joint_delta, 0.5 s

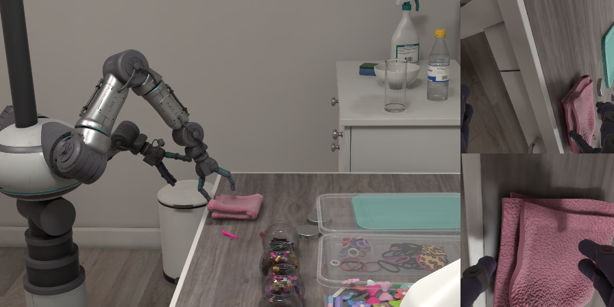R joints 142 -16 -8 114 11 -9 30, 374 -211 784, 35 -24 -91, 75 -52 42, 55, tips 0 -34 96, 8 33 97, -8 33 97. L joints 44 17 128 117 29 73 6, 369 -44 799, 59 -58 -57, 14 -62 77, 83, tips 0 50 96, 8 -49 97, -8 -49 97. Torso joints 168. Camera -697 -1644 1491, 58 75 -32, 78 -62 -4

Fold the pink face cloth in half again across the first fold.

R544625464424481273463501t500499500i500501500m500500500 Lt500500500i500500500m500500500
